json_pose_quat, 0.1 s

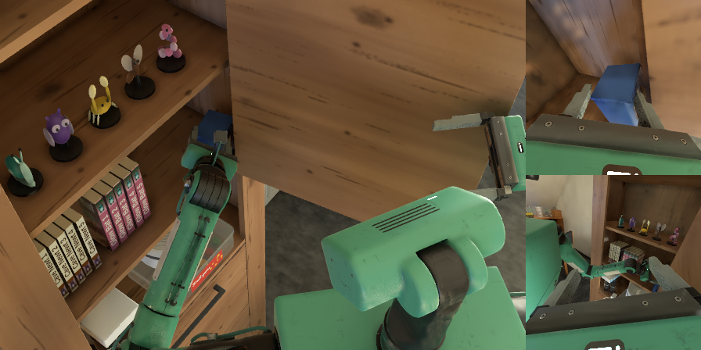R 336 -148 408, 10 99 -10, 95 -7 31, 110. L 701 212 113, 94 -9 -31, -24 -86 -46, 68. Camera -245 228 1178, 61 -9 -79, -15 -99 -1
{"right": {"position": [0.336, -0.148, 0.408], "rotation": [0.365, -0.464, -0.577, -0.564], "gripper": 0.110}, "left": {"position": [0.701, 0.212, 0.113], "rotation": [0.119, -0.774, 0.240, -0.573], "gripper": 0.068}}

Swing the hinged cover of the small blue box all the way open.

{"right": {"rotation": [0.365, -0.464, -0.578, -0.564]}, "left": {"position": [0.710, 0.210, 0.113]}}
